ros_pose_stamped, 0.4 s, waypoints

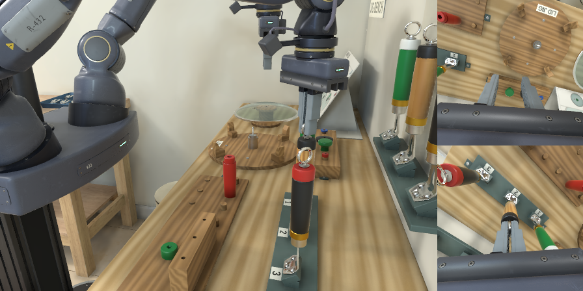R 632 -57 231, -1 -1 -100, -71 70 0, 4. L 510 291 291, 0 0 -100, -19 98 0, 37. Base. Camera 637 -640 421, -26 89 -37, 96 27 -3
right_pose: {position: {x: 0.6317, y: -0.0566, z: 0.2307}, orientation: {x: 0.385, y: -0.923, z: 0.002, w: 0.008}}
right_gripper: {position: 0.0037}
left_pose: {position: {x: 0.5101, y: 0.2914, z: 0.2911}, orientation: {x: 0.095, y: -0.996, z: 0.000, w: 0.001}}
left_gripper: {position: 0.0367}
base: {forward: 0.0000, left: 0.0000, turn_left: 0.000}

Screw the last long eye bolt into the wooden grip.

right_pose: {position: {x: 0.6319, y: -0.0561, z: 0.2279}, orientation: {x: 0.326, y: -0.945, z: 0.002, w: 0.011}}
right_gripper: {position: 0.0367}
left_pose: {position: {x: 0.5102, y: 0.2913, z: 0.2909}, orientation: {x: 0.095, y: -0.996, z: 0.000, w: 0.001}}
base: {forward: -0.0001, left: -0.0001, turn_left: 0.000}
